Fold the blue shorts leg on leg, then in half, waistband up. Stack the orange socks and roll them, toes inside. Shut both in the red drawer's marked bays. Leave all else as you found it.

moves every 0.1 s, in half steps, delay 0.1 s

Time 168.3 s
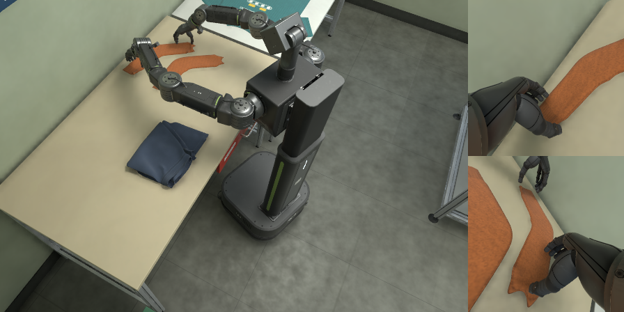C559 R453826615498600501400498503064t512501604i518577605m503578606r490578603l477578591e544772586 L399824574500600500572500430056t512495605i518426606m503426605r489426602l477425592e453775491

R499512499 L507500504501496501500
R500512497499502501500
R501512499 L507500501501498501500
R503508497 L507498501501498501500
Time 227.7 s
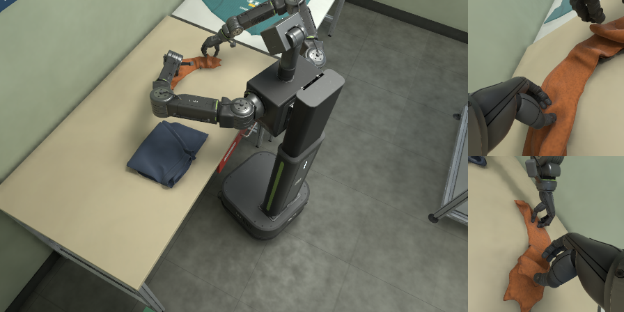C559 R489821589489599499401489491031t512517605i517561605m504561605r489561602l476563592e584754604 L446833568500600500525500403016t513475604i517447605m504447605r489451602l476450592e447775472

R567496506500500492500
R565498504501500493500
R555500503500500494500
R542500502
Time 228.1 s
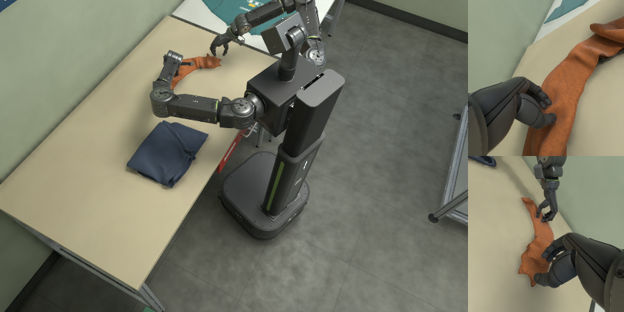C559 R500820590493600499401493491031t512517605i517561605m504561605r489561602l476563592e594752605 L446833568500600500525500403016t513475604i517447605m504447605r489451602l476450592e447775472

R524500501e521512504
R511500500500500497500
R504500499
hold
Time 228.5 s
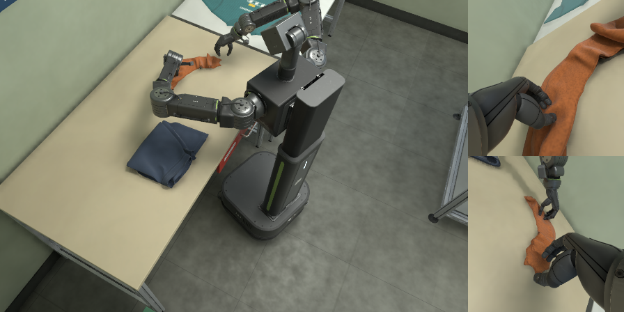C559 R504820590495600499401495491031t512517605i517561605m504561605r489561602l476563592e599753605 L446833568500600500525500403016t513475604i517447605m504447605r489451602l476450592e447775472

hold
R499498499
R494498497500498497500
R489496497498498493500
R483494495496500490500
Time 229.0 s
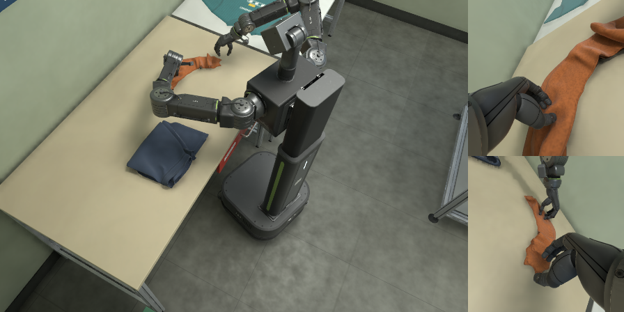C559 R504820590496600499401496490031t512517605i517561605m504561605r489561602l476563592e598753605 L446833568500600500525500403016t513475604i517447605m504447605r489451602l476450592e447775472

R474494495494500486500
R469494492493500482500
R463494492491498478500
R459496491491498475500
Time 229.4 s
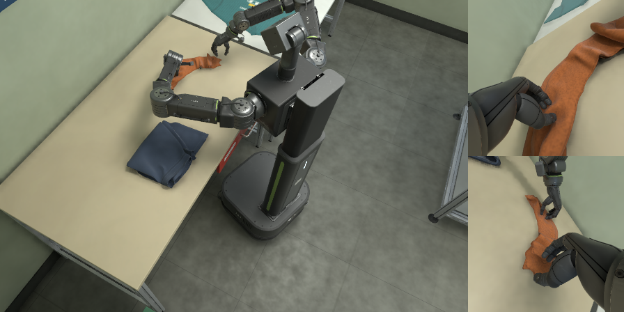C559 R500820590504600496401503490031t512517605i517561605m504561605r489561602l476563592e592752605 L446833568500600500525500403016t513475604i517447605m504447605r489451602l476450592e447775472

R455502492494498477500
R455510492497498480500
R462520494500498483500
R472528495503498486500e442510483
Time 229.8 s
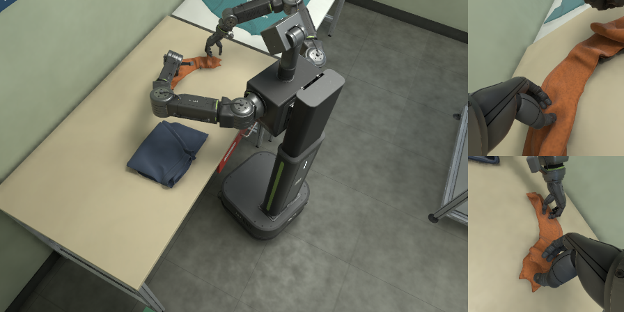C559 R493820588518598491402517488031t512517605i517561605m504561605r489561602l476563592e579753603 L446833568500600500525500403016t513475604i517447605m504447605r489451602l476450592e447775472

R486536497503500491500
R500538500
R517534503501500499500
R531526502
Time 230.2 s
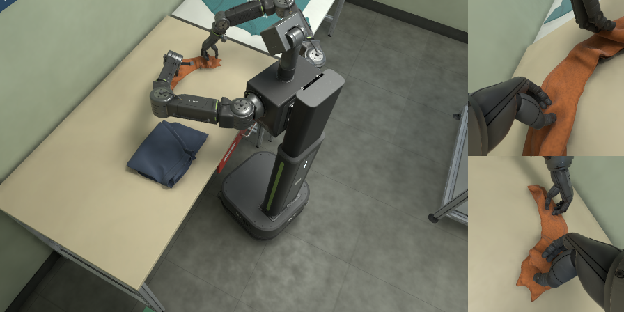C559 R489826588525597492404524488031t512517605i517561605m504561605r489561602l476563592e572755601 L446833568500600500525500403016t513475604i517447605m504447605r489451602l476450592e447775472

R540518502
R544510503
R547506503
R547504503
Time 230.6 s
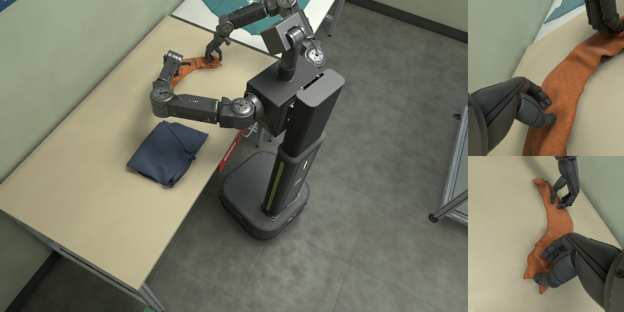C559 R494829588525597493404524487031t512517605i517561605m504561605r489561602l476563592e576756603 L446833568500600500525500403016t513475604i517447605m504447605r489451602l476450592e447775472

R547502503e537492508
R545500505
R545498505500500500500
R544496503499500504500
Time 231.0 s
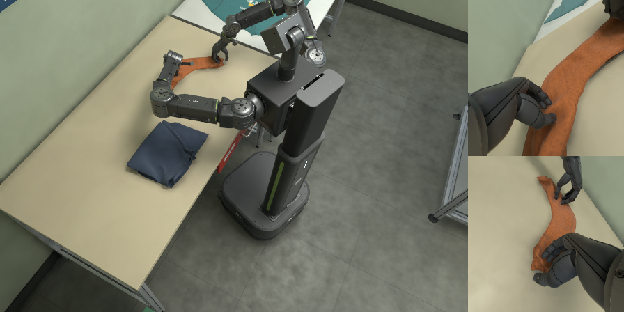C559 R503830589525597493404524488031t512517605i517561605m504561605r489561602l476563592e583755604 L446833568500600500525500403016t513475604i517447605m504447605r489451602l476450592e447775472

R540488502497502511500
R533476501498502520500
R523470500498504523500
R511466500498502526500
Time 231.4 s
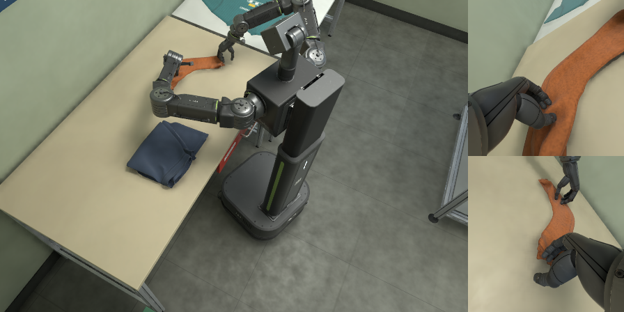C559 R510829590519598492402518488031t512517605i517561605m504561605r489561602l476563592e593755606 L446833568500600500525500403016t513475604i517447605m504447605r489451602l476450592e447775472

R504470499498502523500
R500474497496502518500
R500480497499502513500
R499486499
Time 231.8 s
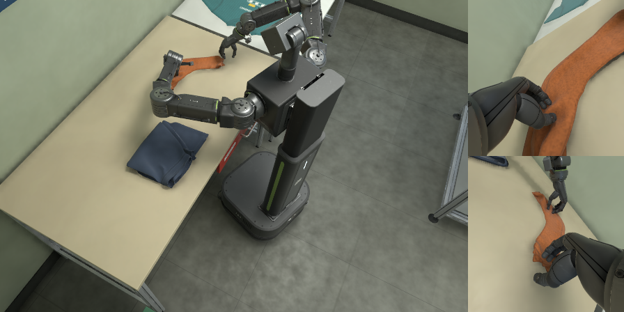C559 R511823590505599490401504490031t512517605i517561605m504561605r489561602l476563592e601756606 L446833568500600500525500403016t513475604i517447605m504447605r489451602l476450592e447775472

R499492499499500504500
hold
hold
hold
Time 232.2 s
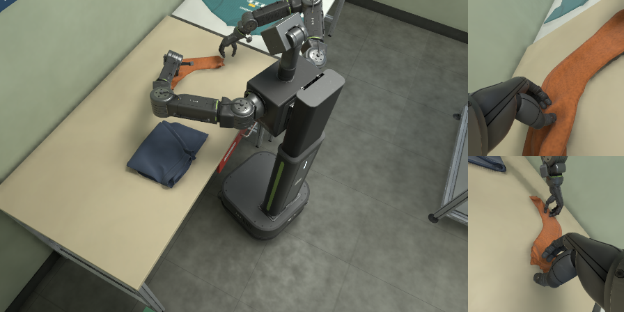C559 R510822590501599490401500490031t512517605i517561605m504561605r489561602l476563592e603756606 L446833568500600500525500403016t513475604i517447605m504447605r489451602l476450592e447775472

R499500499501500501500t500498500i500502500m500502500r500502500l500502500 L501498499
R493502499501498501500t500492500i500508500m500507500r500508500l501506500 L501496499t500503500i500497500m500497500r500496500l500496501
R482504499501496504500t500487500i500513500m500513500r500512500l501510500 L501492499t500508500i500491500m500492500r500492500l499489501
R472506501501494504500t500487500i500513500m500513500r500513500l501511499 L501486499t500511500i500488500m500489500r500484500l500487500
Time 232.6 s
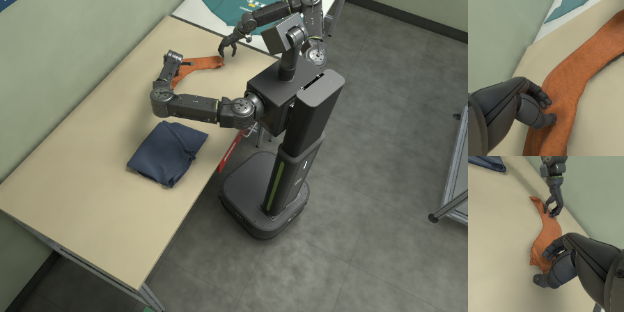C559 R509822590501599490401500489040t512513605i517566606m504566605r489566602l477567592e603756606 L446833568500600500525500403018t513477604i517446605m504445605r489449602l476448592e447775472

R466508501503492506500 L501480499m500491500l500491500
R463512501503492506500e462510502 L501476499r500491500l501491499
R465512499503490508500l500502499e468514502 L501476499m500498500
R472514501503490508500r500501500e476514502 L501476499500502500500
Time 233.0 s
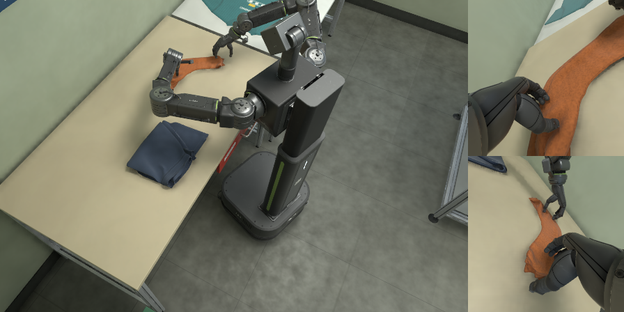C559 R503824591498600491401497485061t512503605i517576606m504576605r489576602l477577591e598758607 L446830568500600500525500403038t513486604i517435605m504435605r489435602l476434592e447774471

R482514499502492507500 L500476497500510500500
R490512499l500499501 L500476494501520499500
R494512497l500499501 L498478487501528499500
R497512497501500501500l500499500 L495478482500532500500
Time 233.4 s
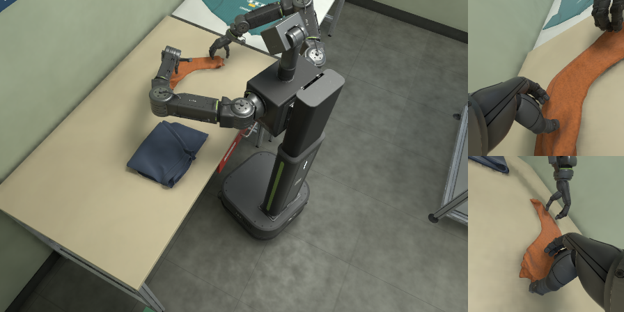C559 R499826591495600492402494480062t512502605i517576606m504577605r489577602l477578591e594760607 L446826568500600500518500402039t513487604i517435605m504435605r489434602l477432592e446773471

R499514496l500501500 L494480475500534500500
R499514496 L492480470500536500500
R500514497 L491480463500536500500
R499514499 L489480459500536500500
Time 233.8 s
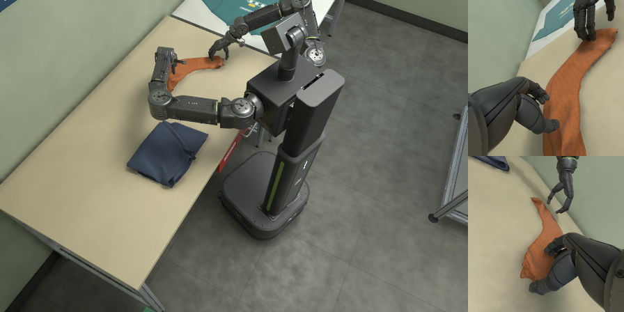C559 R499829590495600492402493480062t512502605i517576606m504577605r489577602l477577591e593761607 L444823564500600500497500400039t513487604i517435605m504435605r489434602l477432592e446773467

R499514499 L488480452500534500500
R500514497 L488482452500534500500
R500512497 L488484452500530500500
R501510499 L491488458499526499500
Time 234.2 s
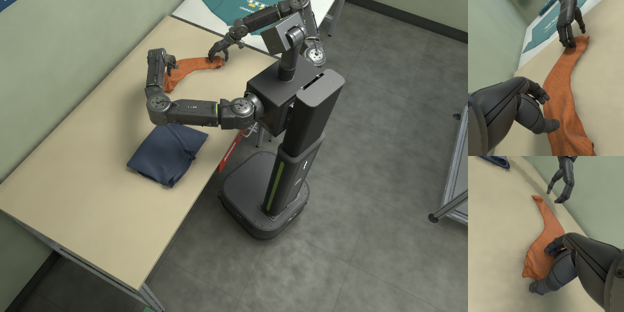C559 R498831590495600492402493480062t512502605i517576606m504577605r489577602l477577591e592762607 L442819556500600500477500403039t513487604i517435605m504435605r489434602l477432592e445774461

R501508499 L492490468499520499500
L495492479500514500500
L497496489
L500498494
